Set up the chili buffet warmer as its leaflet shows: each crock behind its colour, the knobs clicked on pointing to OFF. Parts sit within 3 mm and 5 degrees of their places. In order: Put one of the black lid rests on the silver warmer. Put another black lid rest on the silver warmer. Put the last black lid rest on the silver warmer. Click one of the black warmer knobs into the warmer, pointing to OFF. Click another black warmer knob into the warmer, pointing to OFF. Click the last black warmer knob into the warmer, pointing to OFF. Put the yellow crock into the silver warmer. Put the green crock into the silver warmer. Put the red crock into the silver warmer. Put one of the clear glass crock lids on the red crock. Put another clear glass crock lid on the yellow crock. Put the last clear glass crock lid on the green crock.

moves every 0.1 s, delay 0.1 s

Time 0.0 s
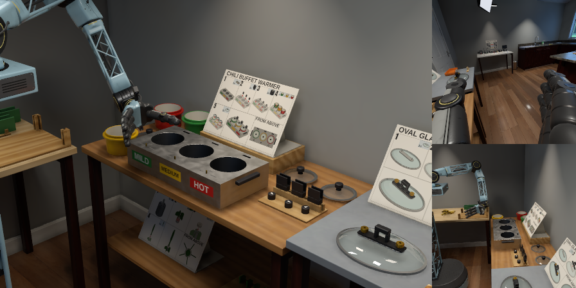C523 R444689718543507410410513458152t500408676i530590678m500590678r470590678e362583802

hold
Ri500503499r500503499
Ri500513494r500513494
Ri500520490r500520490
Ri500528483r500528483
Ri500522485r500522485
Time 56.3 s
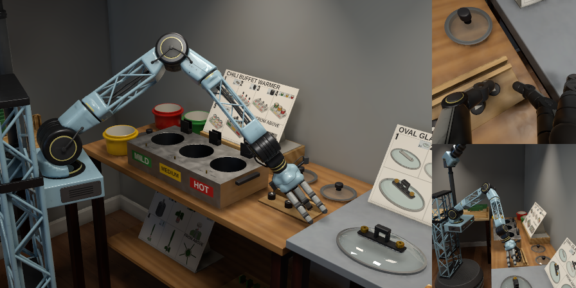C523 R581759715555583511525496403036t500469675i530624658m500529678r470625657e463631752

hold
Rt500497502
Rt500496502
R500508499t500494502m500503500
R500500499t500493502r500498502e498501506
R498493498t500492503
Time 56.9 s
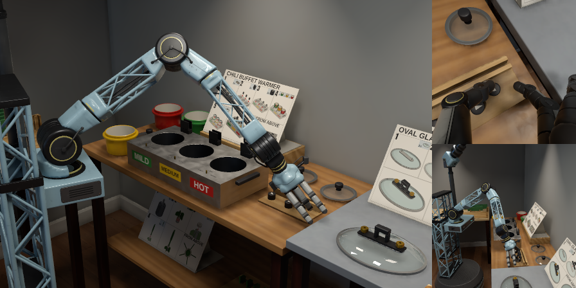C523 R581759715555583511525496403038t500469675i530625657m500531678r470625656e462631751

R494485499499501500500
R491481498
R490483498t500501499r500501499
R492491498t500503498
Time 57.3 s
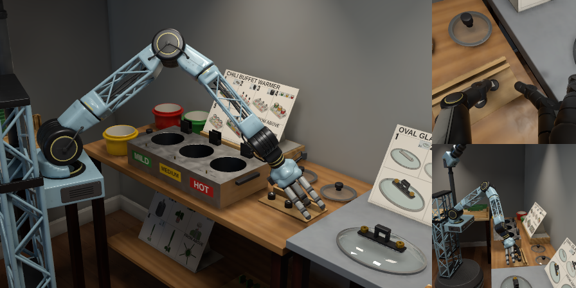C523 R578753714555583510524495403047t500462678i530625657m500532678r470624658e459627753

hold
R499498500t500502499
hold
hold
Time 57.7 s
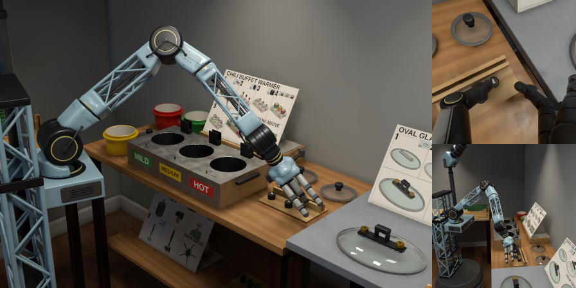C523 R577752713555583510524495403044t500465676i530625657m500532678r470625657e457625752

R495499503500500501500
R489499507499500502500
R481497512499500504500
R476496516499501505500e484491517
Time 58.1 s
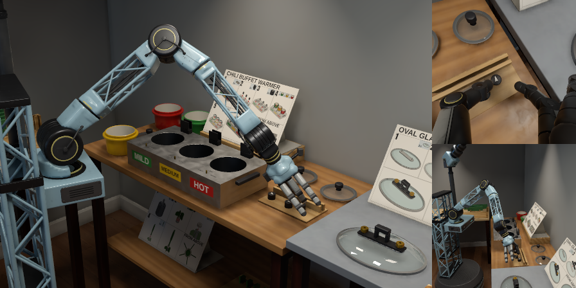C523 R574751715554584509524495403044t500465676i530625657m500532678r470625657e456624753

R474497518499501505500e482491519
R474500518499501505500e484493518
R480504513499501504500
R488506506499500503500
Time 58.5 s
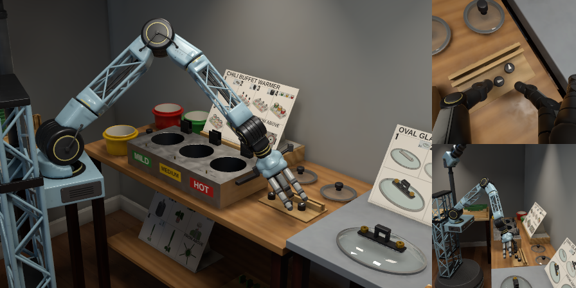C523 R564751722548587507523495403044t500465676i530625657m500532678r470625657e449620760

R495506502
R499503501
hold
hold
R509508503t500503500m500498500
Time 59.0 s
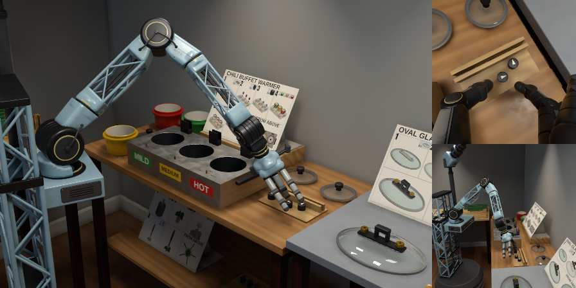C523 R562752723547588507523495403044t500465676i530625657m500532678r470625657e448620762

R517515506t500505499i500498502m500493499r500498502
R516520506t500501500i500500501m500500501r500499500
R508517502t500503500m500497500
R502513500t500500501m500501501r500501499
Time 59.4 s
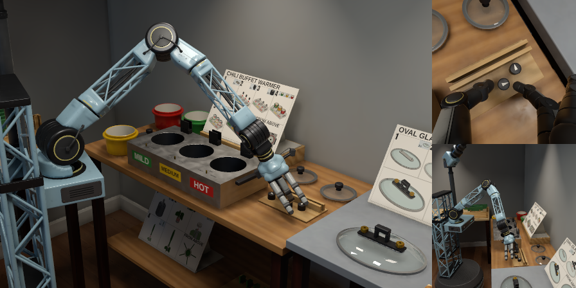C523 R566758725546588507523495403037t500468675i530624657m500529677r470624658e453625763

R500511500
R500506500500501500500t500499500i500501499m500501500
hold
hold
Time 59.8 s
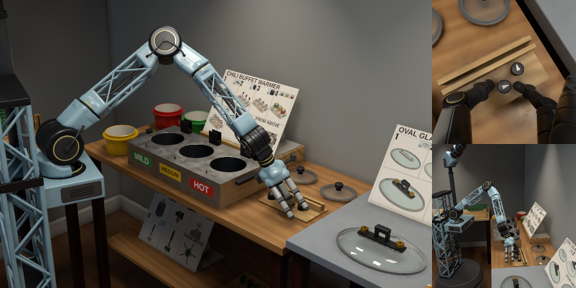C523 R567762725546588507523495403038t500468676i530623658m500530678r470625657e455627762

Ri500502498
hold
Rt500504500m500497500
Rt500505500i500502498m500495500
hold
Rt500505500m500495500
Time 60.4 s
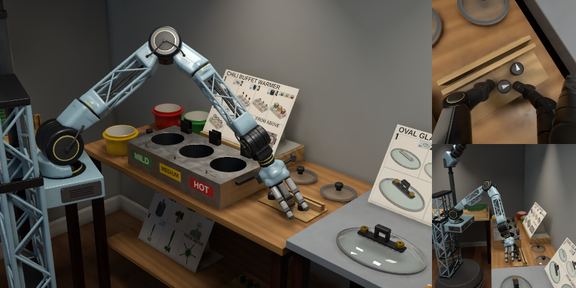C523 R567762725546588507523495403034t500470676i530623659m500528678r470625657e455627762

Rt500505500m500495500
Rt500505500m500495500
Rt500501500m500499500
Rt500511496i500501499m500483493r500497503
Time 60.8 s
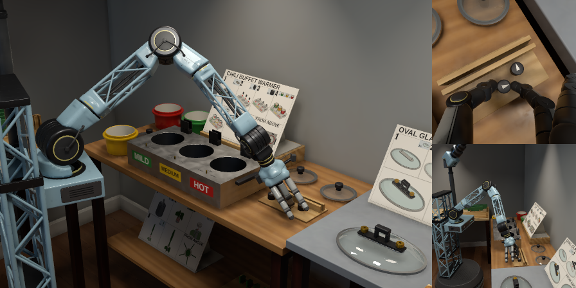C523 R567762725546588507523495403025t500475676i530622659m500523678r470625657e455627762

Rt500522490i500497502m500466483r500493506
Rt500531485i500494505m500455474r500493506
Ri500492506m500456476r500492506
Ri500494504r500492506
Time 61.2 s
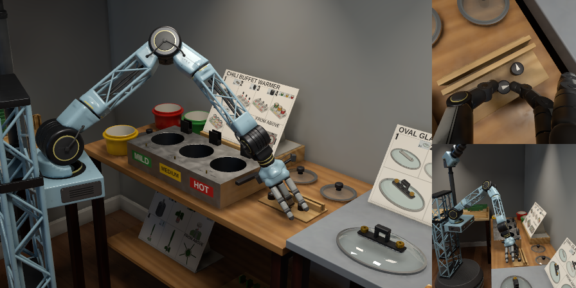C523 R567762725546588507523495403021t500477675i530615665m500521677r470619662e455627762

Ri500496503r500492506
Ri500499501r500492505
Rr500492505
Ri500507495r500508494
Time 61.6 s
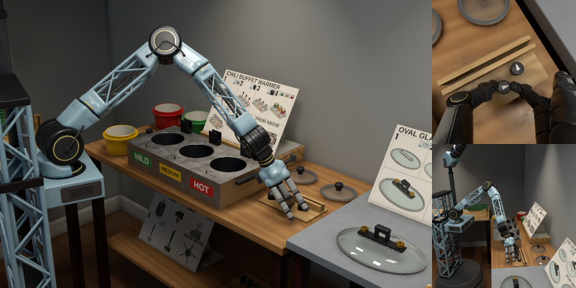C523 R567762725546588507523495403020t500477675i530608670m500521677r470609669e455627762

Ri500508494r500517487
Ri500508494
Ri500509493r500511491
Ri500510492
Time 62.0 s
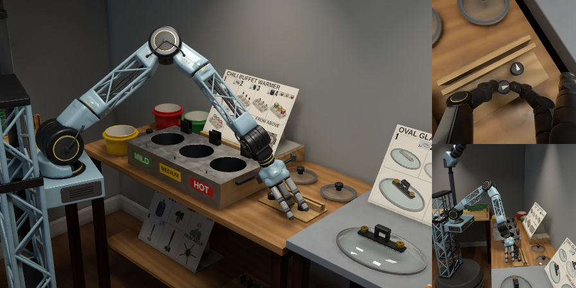C523 R567762725546588507523495403020t500477675i530616665m500521677r470623659e455627762

Ri500509492
hold
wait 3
R499493500e497498502
R497484501500499500500e492492502
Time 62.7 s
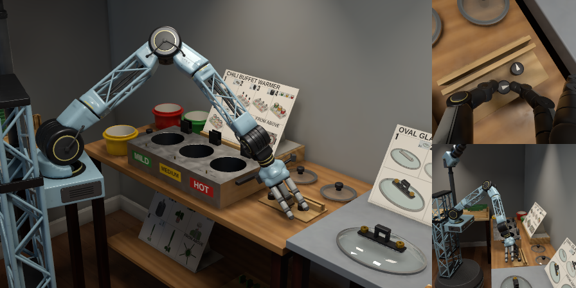C523 R567762725546588507523495403020t500477675i530624658m500521677r470627655e455627762

R491473504500495500500e485482500
R483467508500491500500e478473496
R472464512500487500500e471465491
R463464515500484500500e466461487
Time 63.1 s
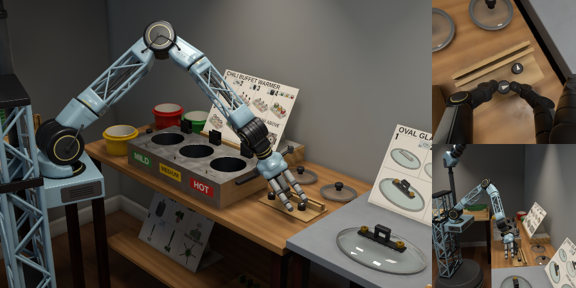C523 R563753727546588509529495404020t500477675i530624658m500521677r470626655e449621762

R458465518500481501500e464461485
R457467519501480501500e464464484
R458472518500480501500
R458478519500480501500
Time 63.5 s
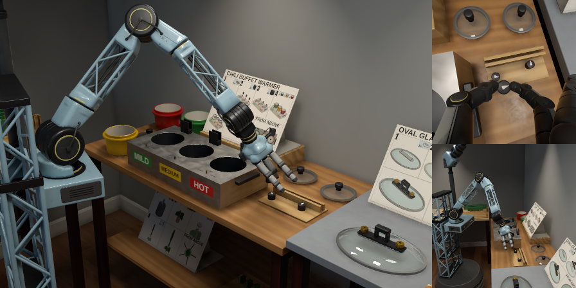C523 R548738734543588520551495414020t500477675i530624658m500521677r470626655e435605756

R458485519500480501500
R458490519501480501500
R458493518501479501500
R458495519500479502500e480486490
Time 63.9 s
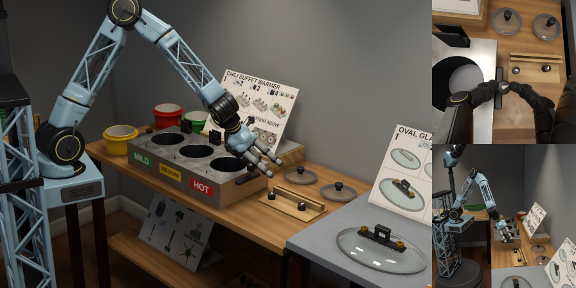C523 R531731741536588531572494431020t500477675i530624658m500521677r470626655e422595749

R458497519500480502500e481488492
R458498520500480501500e482489492
R458498518500480501500
R458498518500480501500
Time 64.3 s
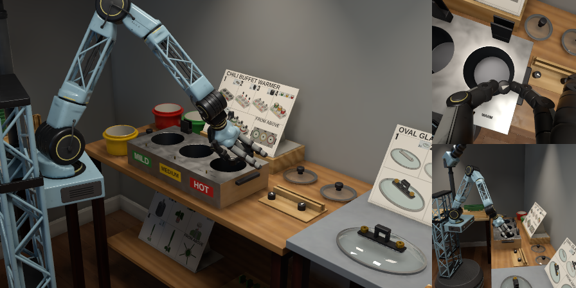C523 R513730749526588539589495454020t500477675i530624658m500521677r470626655e414589745

R458498520500480501500
R458497520501480501500
R458497519501480501500
R459497519500480501500
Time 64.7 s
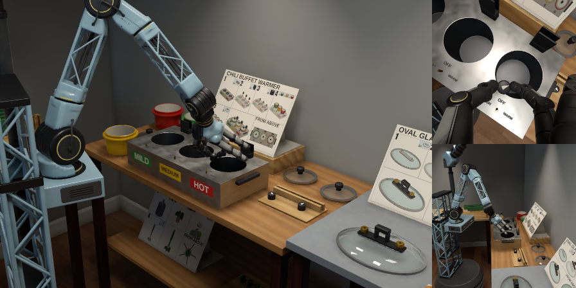C523 R496729757514588545598495480020t500477675i530624658m500521677r470626655e406585740

R459498520500479501500
R458498520500479501500
R458498519500480501500
R459498518500481501500
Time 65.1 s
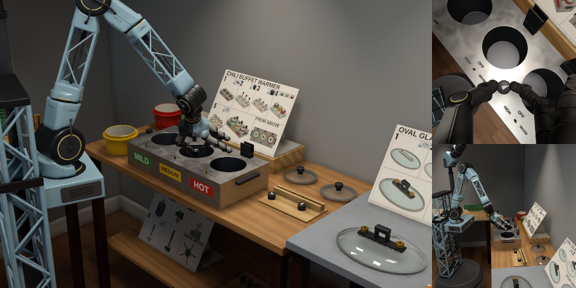C523 R479727765501588547600495508020t500477675i530624658m500521677r470626655e399582736

R463500518500482501500e488497500
R469504515500485501500
R479509510500490501500
R489511505500494501500
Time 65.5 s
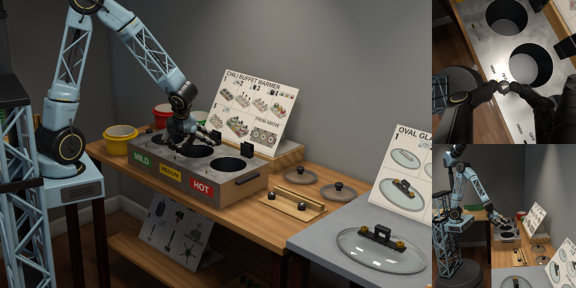C523 R464728772489588545595495532020t500477675i530624658m500521677r470626655e393580735

R496508502
hold
hold
hold
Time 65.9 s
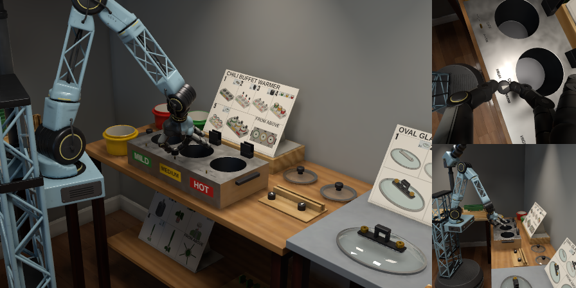C523 R460731773486588545593496537020t500477675i530624658m500521677r470626655e395581737

hold
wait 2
R500502500500499500500
R500504501501498499500
R500505501
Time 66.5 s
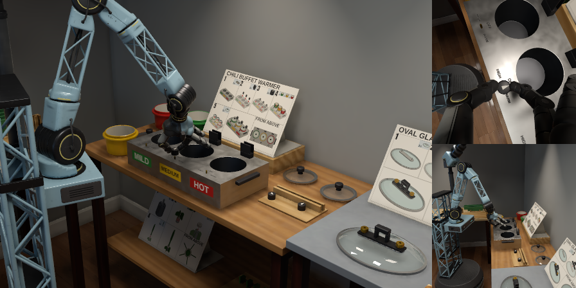C523 R460731773486588545593496537020t500477675i530624658m500521677r470626655e395581737

R499504500500499499500
R499504500
R500505500
R500506500
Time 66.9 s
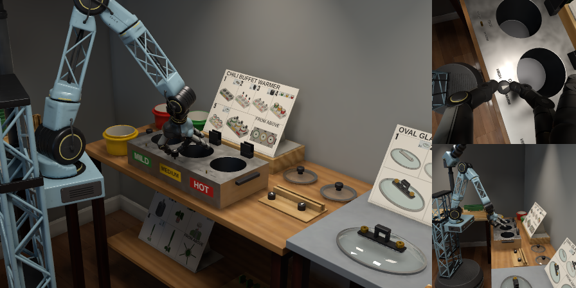C523 R460733773486588545592495539020t500477675i530624658m500521677r470626655e397581738

R500506500
R500506500
R500506499
R500506499
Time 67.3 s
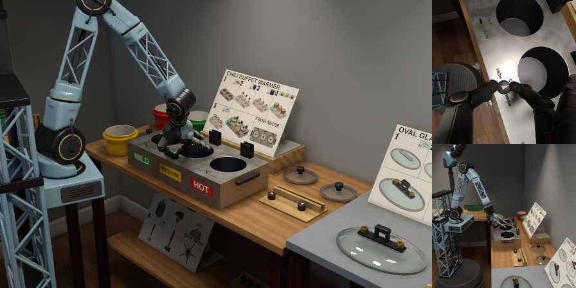C523 R460735773486588545592495539020t500477675i530624658m500521677r470626655e399582740

R500500500
hold
hold
hold
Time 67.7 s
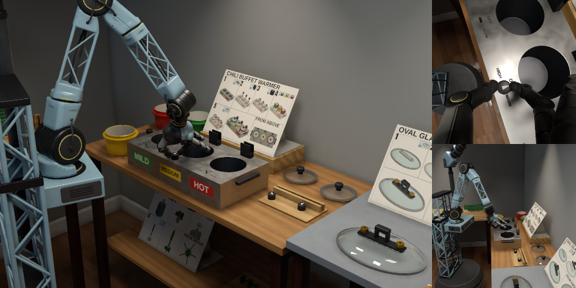C523 R460736773486588545592495539020t500477675i530624658m500521677r470626655e399582740

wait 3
R500501500
R500503500
R500505500
R500506500
R500500500
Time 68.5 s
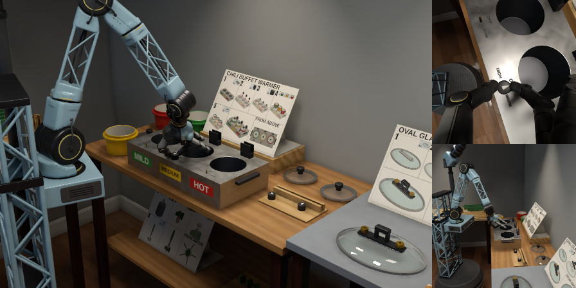C523 R460736773486588545592495539020t500477674i530624658m500521677r470626655e400583740

hold
hold
hold
hold
hold
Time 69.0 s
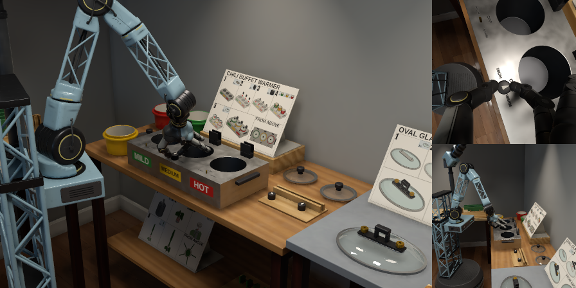C523 R460736773486588545592495539020t500477674i530624658m500521677r470626655e399583740

R501502500
R501505500
R501506500
R501507500
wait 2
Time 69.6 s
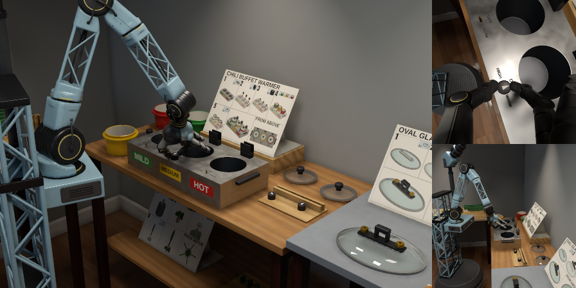C523 R460737773486588545592495539020t500477674i530624658m500521677r470626655e400583740

R501504500
R501501500
R501499500
R501498500
hold
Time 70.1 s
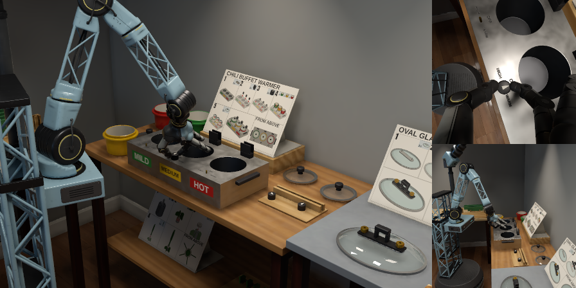C523 R460736773486588545592495539020t500477674i530624658m500521677r470626655e399583740

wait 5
R501501500
R501503500
R500500500
hold
hold
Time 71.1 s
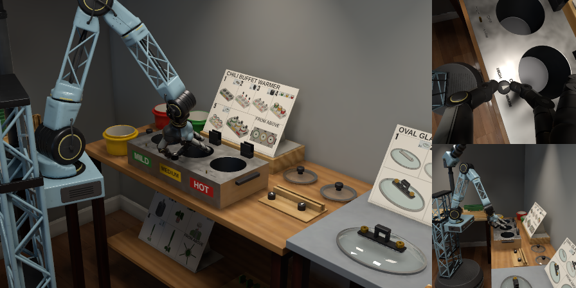C523 R460736773486588545592495539020t500477674i530624658m500521677r470626655e399582740

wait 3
R501501500
R501504500
R501507500
R501508500
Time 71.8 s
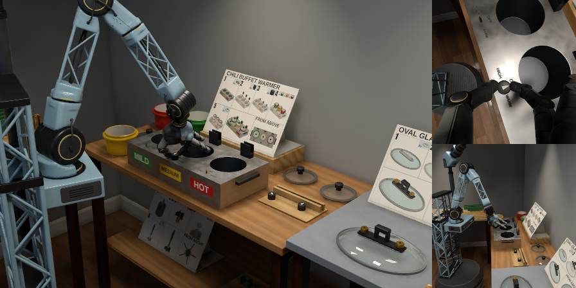C523 R460736773486588545592495539020t500477674i530624658m500521677r470626655e400583740

R501510500
hold
R501509500
R501506500
R501502500
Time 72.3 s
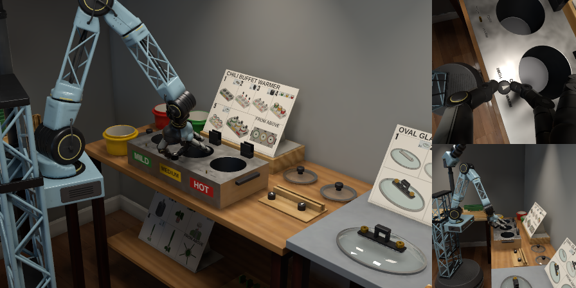C523 R460737773486588545592495539020t500478674i530624658m500521677r470626655e400583740

R501500500
R501498500
hold
hold
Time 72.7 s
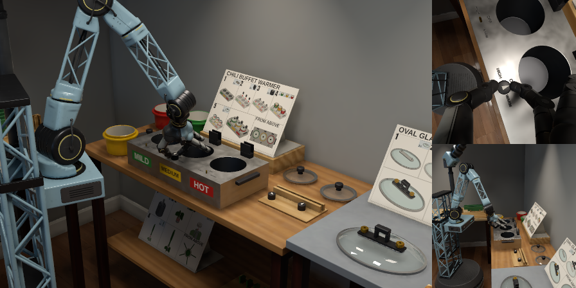C523 R460736773486588545592495539020t500477674i530624658m500521677r470626655e399583740

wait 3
R500500500
R500501500
R501503500
R501504500
R500500500
hold
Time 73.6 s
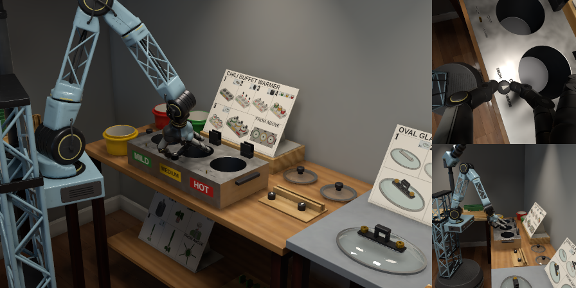C523 R460736773486588545592495539020t500477674i530624658m500521677r470626655e400583740

hold
hold
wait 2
R501504500
R501508500
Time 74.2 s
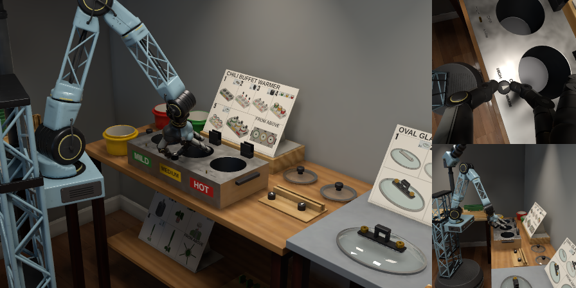C523 R460736773486588545592495539020t500477674i530624658m500521677r470626655e399582740

R501510500
R501511500
R501511500
hold
R501507500
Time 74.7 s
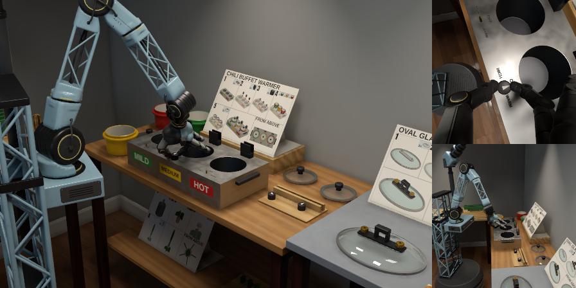C523 R460737773486588545592494539020t500478674i530624658m500522677r470626655e400583740

R501503500
R501500500
R501498500
hold
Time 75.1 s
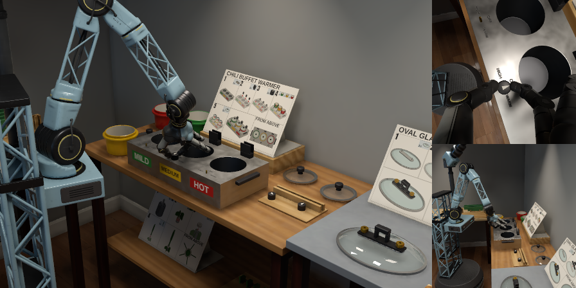C523 R460736773486588545592495539020t500477674i530624658m500521677r470626655e400583740

hold
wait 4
R501501500
R501503500
R500500500
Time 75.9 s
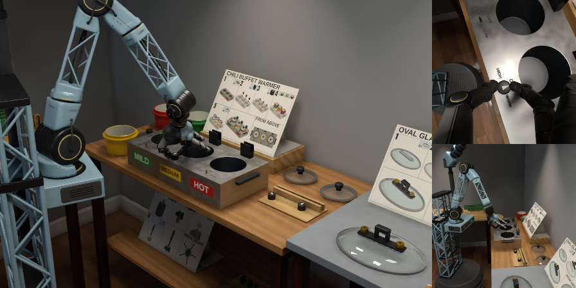C523 R460736773486588545592495539020t500477674i530624658m500521677r470626655e400583740

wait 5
Rt500528488m500458478
R501501500t500514495i500501499m500478492
R501502500t500499500i500501500m500499500
Rm500501500
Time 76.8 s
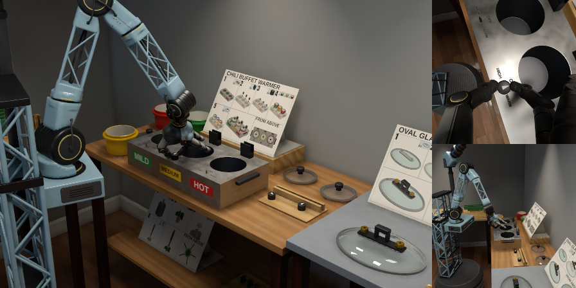C523 R460736773486588545592495539021t500477675i530624658m500521677r470626655e400582740

hold
R500502500t500500499
Rt500499500m500501500
Rt500495500m500505500
R500497500t500491501m500509500r500499501
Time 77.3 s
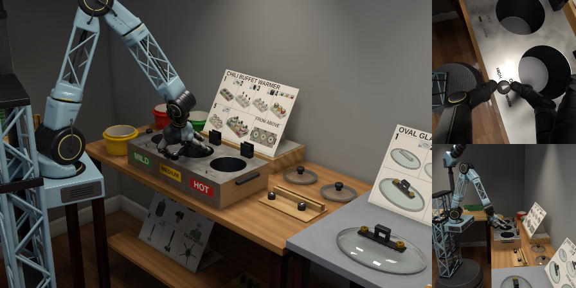C523 R460737773486588545592495539026t500474674i530624657m500524677r470626655e400583740

R500488499t500489501
R505480497500501500500t500494501m500505501
R514475493499504500500t500498501r500499501
R526479488499509500500
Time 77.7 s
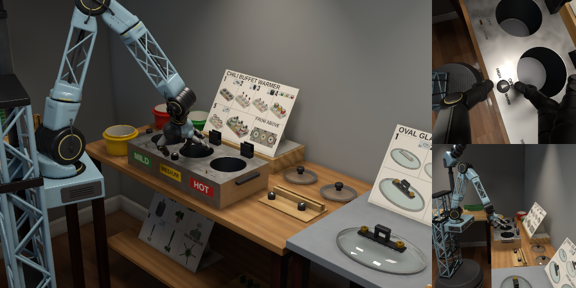C523 R461733773487588545592495538043t500465675i530624657m500532678r470626656e397581737

R539489482498514499500
R547499477497517499500
R551503476496518499500
R551504476497518499500
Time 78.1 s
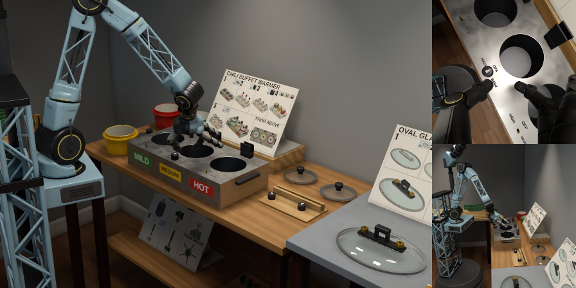C523 R475727766495590544597495522044t500465676i530625657m500532678r470625657e398581736

R551504475497518499500e525512516
R551505476497518499500
R551504476496518499500
R551504476496518500500
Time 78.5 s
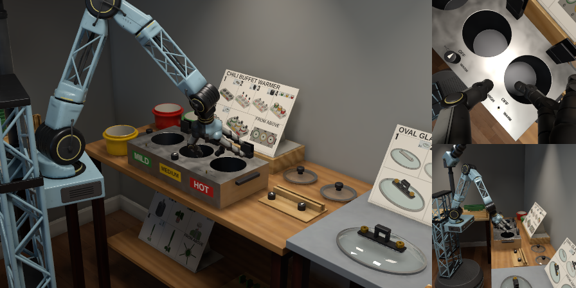C523 R496729756506592540600495498043t500465676i530625657m500532678r470625657e408586742

R551504476496518500500
R551504477496518500500e528519517
R551503476497518500500e529521517
R552504476497518500500e531523516
